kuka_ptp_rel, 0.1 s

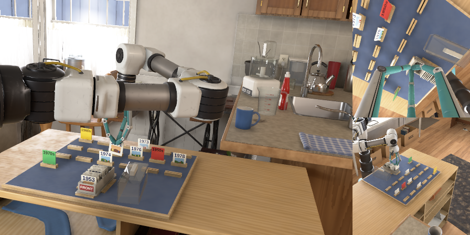R joints 99 107 -88 109 -86 93 48, 320 -521 134, 9 7 -99, -70 72 -1, 0, tips 0 -8 198, 4 3 199, -4 3 199. Torso joints 371. Base. Camera -772 -22 561, 80 -54 -27, -54 -84 8

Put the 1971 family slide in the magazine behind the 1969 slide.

PTP_REL {A1 -0.12, A2 0.41, A3 -0.43, A4 2.28, A5 -0.13, A6 -0.67, A7 1.81}
GRIP(9.0)
